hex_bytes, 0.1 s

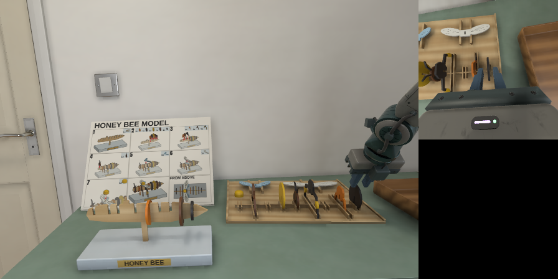R 403 262 676, 5 79 61, 100 0 -8, 22. Base. Camera 355, -1 18 98, 100 4 0

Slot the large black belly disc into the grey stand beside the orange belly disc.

7CC7FC84B800800800CD3800800800
